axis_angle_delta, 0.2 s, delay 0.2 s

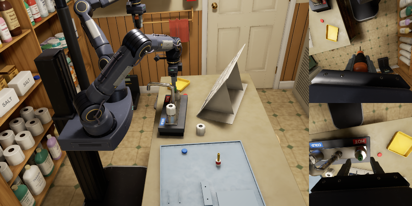R 413 144 163, 0 0 -100, 6 100 0, 58. L 189 490 381, 0 -1 -100, -94 34 -1, 29. Base. Camera 488 -1055 867, -13 81 -57, 99 10 -10

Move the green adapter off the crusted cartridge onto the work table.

right position: 0.0 0.0 -3.1; rotation: -0.89 0.45 -0.13 0.2; gripper: 3.7
left position: 0.0 0.0 0.0; gripper: 0.0
base: 0.0 0.0 0.0
